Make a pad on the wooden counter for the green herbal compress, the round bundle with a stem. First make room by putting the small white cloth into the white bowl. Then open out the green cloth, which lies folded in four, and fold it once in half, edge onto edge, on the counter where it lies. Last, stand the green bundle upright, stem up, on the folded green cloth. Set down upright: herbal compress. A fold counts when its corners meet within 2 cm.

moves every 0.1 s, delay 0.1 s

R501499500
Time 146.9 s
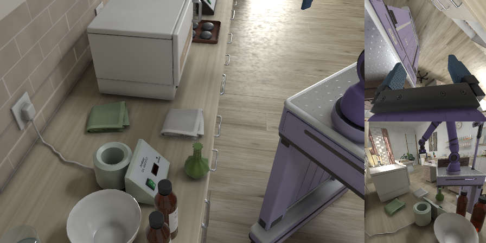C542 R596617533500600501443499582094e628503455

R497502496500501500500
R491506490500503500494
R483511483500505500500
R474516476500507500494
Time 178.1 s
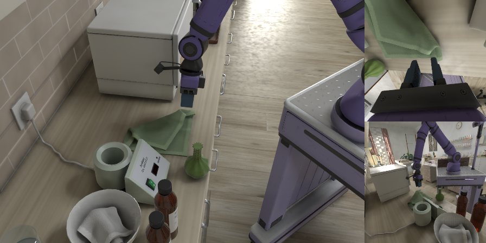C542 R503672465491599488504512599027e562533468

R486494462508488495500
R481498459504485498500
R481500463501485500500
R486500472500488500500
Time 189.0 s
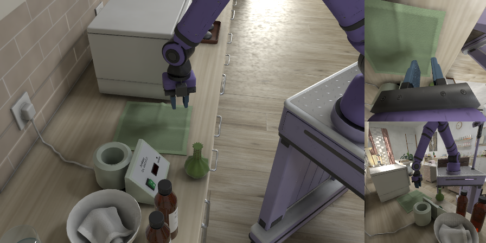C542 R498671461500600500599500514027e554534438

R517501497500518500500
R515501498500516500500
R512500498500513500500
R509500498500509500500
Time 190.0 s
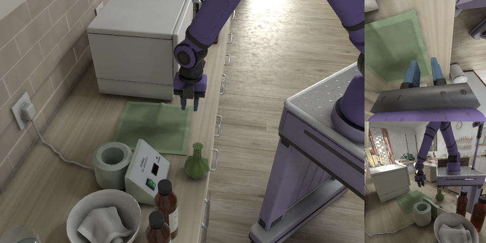C542 R506672460500600500598500483027e556532434

R498509511502499500500
R495516518503498499500
R493521524504498499500e480520510
R493523525505498500500
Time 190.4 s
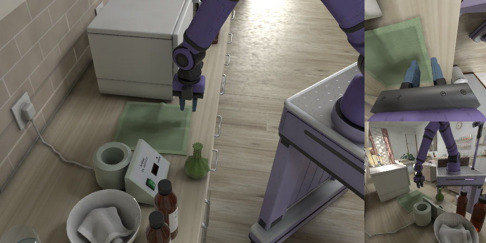C542 R504676465500600502599500484027e552536436

R494521523504498500500
R496518515503499500500
R498514507
R500512502
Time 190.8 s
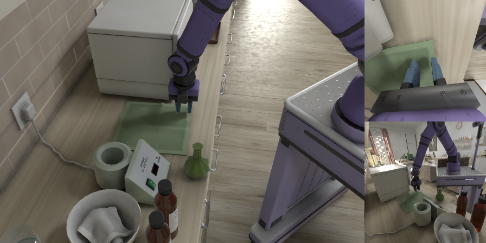C542 R501686474501600508599500486027e544545439

R501510501
R501507500
R501501499500500500494
hold
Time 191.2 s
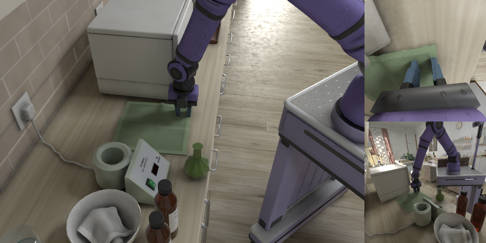C542 R501690475501600508599500486027e542548441

R501501498500500500495
R502501499
R502501500500500500496
hold
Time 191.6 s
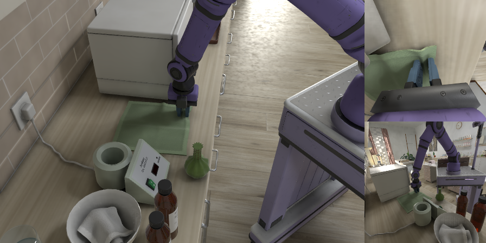C542 R501691474501600508599500486016e542548441

R502501499501500500496
R502501500
R502501500500500500495
hold
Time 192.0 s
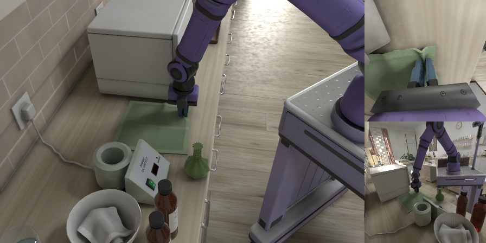C542 R501690474501600509599501486008e542548440

R502501499
hold
hold
R499494497499500499500
R496485496498500499500
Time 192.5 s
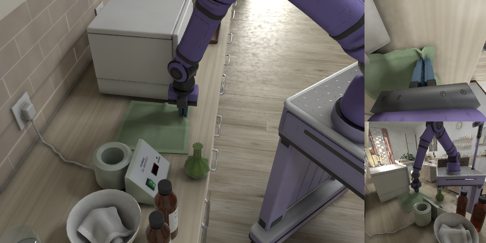C542 R501690474501600508599501486004e542548441

R490476496498500499500
R485471496498500499500
R476470499500500498500
R470474504503500497500
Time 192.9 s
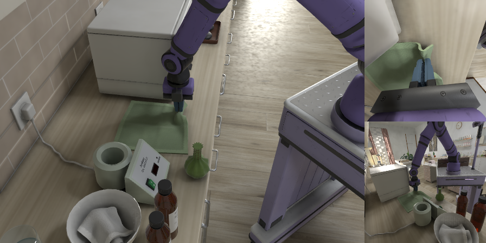C542 R496682473502600505599498486004e545544438

R464481507506500496500
R461487510507500495500
R461496511508500495500
R463504512509500495500
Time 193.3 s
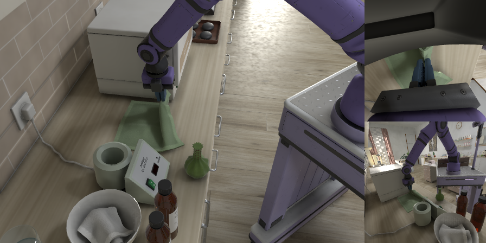C542 R481673476509599512599493485004e541550431

R468512510507499496500
R473517509505499497500
R478518508504500498500
R482516506504500499500
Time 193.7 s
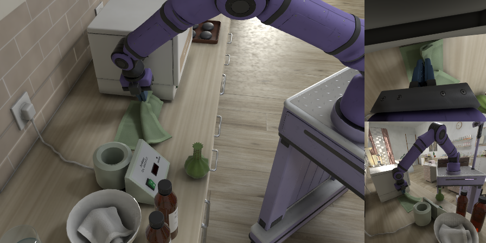C542 R466679481516596522598487485004e531566429

R486513504
R489511502500500500520
R495505502500500500500
hold
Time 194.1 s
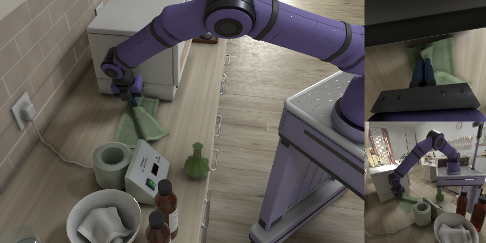C542 R459685483517595525598486484012e526577430

R501498499
R500499499
R493499501
R485498503
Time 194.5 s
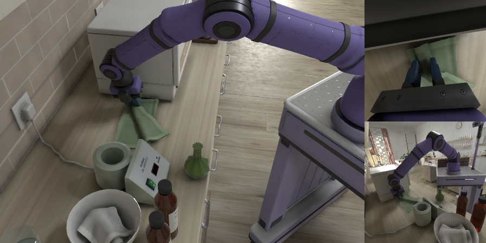C542 R458686483517595526598486484024e526578430

R480498504
R479495504
R485485503
R494476500
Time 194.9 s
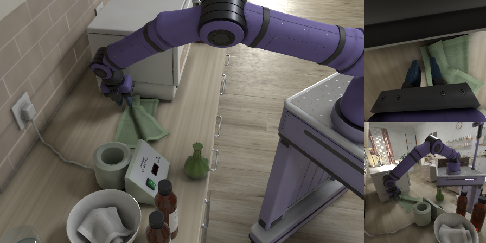C542 R450685485518595526598486484024e523584434

R504473491498499502500
R513476480496499503500
R521479468494498505500
R526483461493498506503
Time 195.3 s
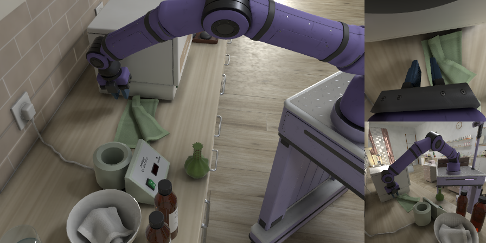C542 R450675481515596523598488486024e527576432

R529485458492498506500
R530486458492497506500
R532489460493494505500e526460495
R535491462494490503500e525464498
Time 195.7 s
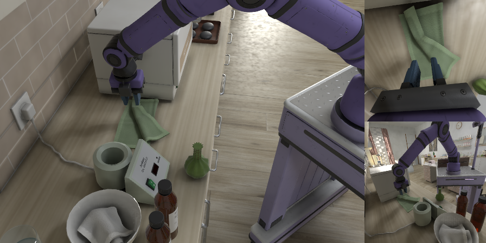C542 R461669463505599512599496490027e537556425

R537494465494486501500
R538497466495483500500
R538499470496483500500
R536499472496484500500
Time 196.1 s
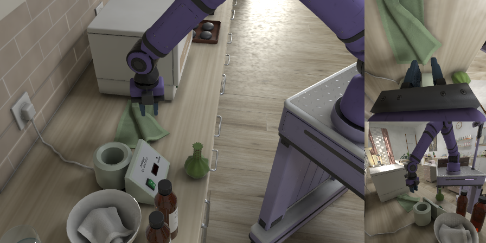C542 R477667447500600505599500511027e548542424

R528498478497487499500
R519499485498492499500
R510499493499496500500
hold
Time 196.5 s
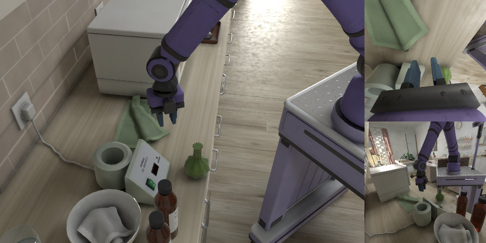C542 R488667437500600500595500530027e554535424

hold
R501499500
R501500501
R499505504
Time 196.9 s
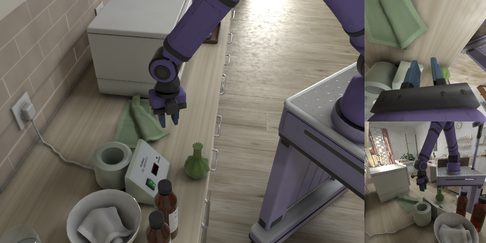C542 R489667436500600500595500531027e554535424

R497512509
R494522516
R491528521
R490530522
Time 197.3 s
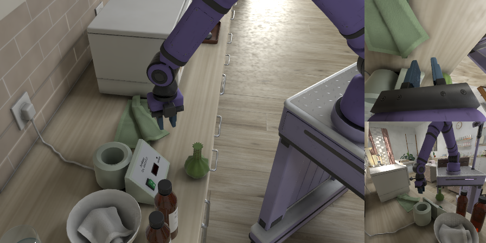C542 R487674442500600500595500531027e550539426

R492528520
R495523513
R498517507
R499514502
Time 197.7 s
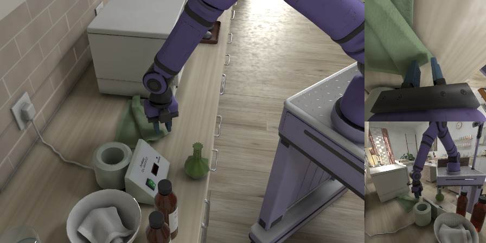C542 R483686449500600500595500531027e542549432

R500512501
R502507500
R502501500500500500495
R502500499
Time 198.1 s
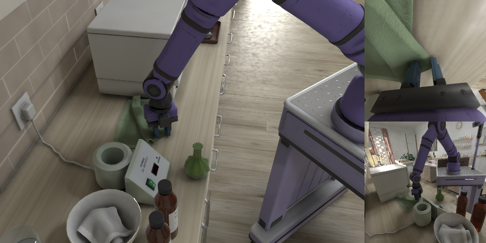C542 R483691449500600500595500531024e539552433

R502500498500500500495
R502499499
R501499500500500500495
hold
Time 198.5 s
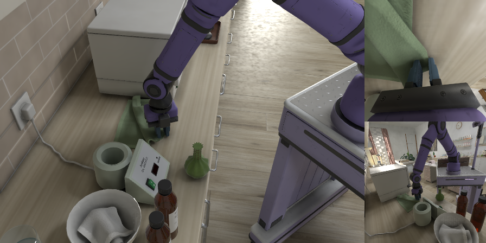C542 R483691449500600500595500531012e539552433

R502500499500500500497
R502500500
R501500500500500500495
hold
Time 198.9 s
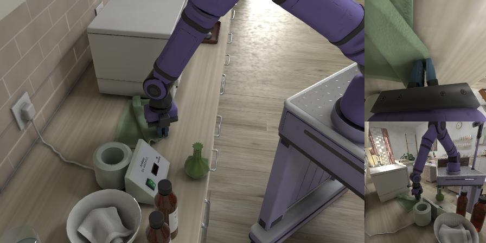C542 R483691449500600500595500531003e539552433

R502500499
hold
R502500499
R502500499500500500490
hold
R502500499
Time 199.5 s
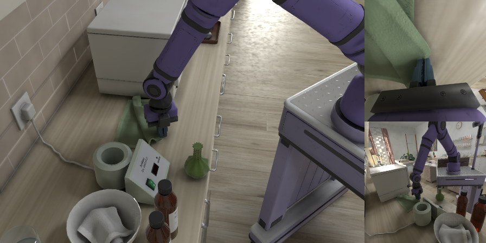C542 R483691449499600500595500531003e539552433

R502499499
R500492498499500499500
R496485497498499499500
R490477496496499498500
R484473494493498497500
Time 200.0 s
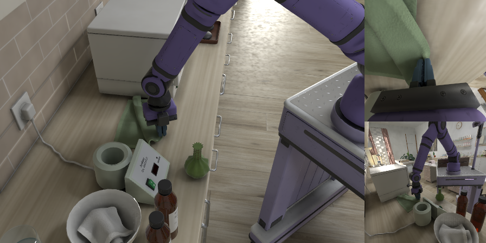C542 R482688448500600499595500531003e540551433

R477476491490497495500
R472481490487497493500
R471489489485496493500
R472495490484496494500
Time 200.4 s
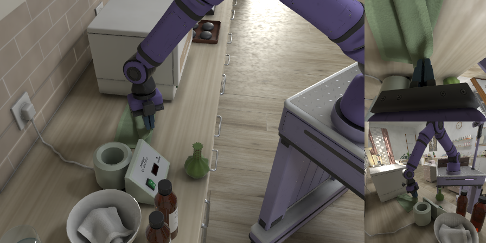C542 R472678445508598485594498535003e539552439

R473502490485497494500
R474508491487497494500
R476514491488497495500
R479517492490498497500
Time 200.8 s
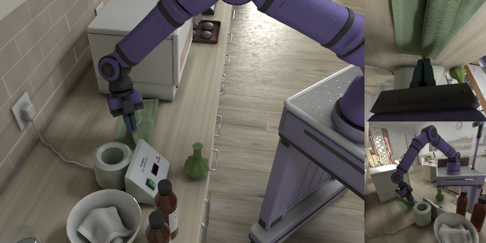C542 R459679441519592464592497540003e531567448

R483514493493499498500
R487509495497499499521
R494504497
hold
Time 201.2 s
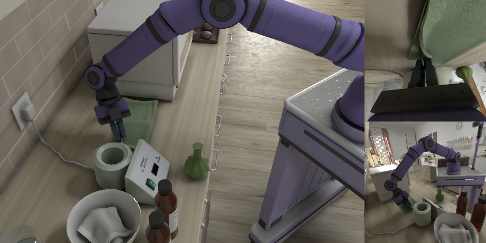C542 R451685439523586455591498542018e525582451

hold
R500498500
R494498498
R487498496
